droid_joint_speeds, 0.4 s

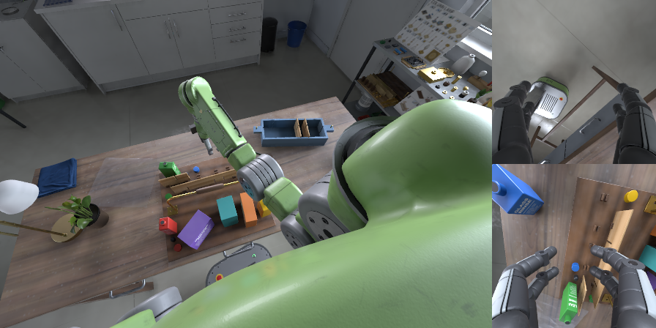R joints -8 3 65 43 123 143 -48, 554 -133 146, 0 -1 -100, -100 1 0, 51, tips 19 -33 147, 18 33 146, -18 33 146, -18 -34 147. L joints 93 -22 81 50 126 139 -119, 63 598 124, 0 0 -100, 89 45 0, 126, tips 18 74 147, 18 -74 147, -18 -74 147, -18 74 147. Torso joints 799. Base. Head -30 60. Camera 90 -32 769, 43 -25 -87, -50 -87 0

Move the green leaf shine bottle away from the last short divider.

[-0.45, 0.49, -0.48, 0.00, -0.03, 0.04, 1.03, 0.60, 0.000, 0.000, 0.000, 0.000, 0.000, 0.000, 0.000, 0.000, 0.000, 0.000, 0.000, 0.000, 0.00, 0.00, 0.00, 0.00, 0.00, 0.00, 0.00, 0.00, 0.000, 0.000, 0.000, 0.000, 0.000, 0.000, 0.000, 0.000, 0.000, 0.000, 0.000, 0.000, 0.000, 0.000, 0.000, 0.000, 0.00, 0.00]
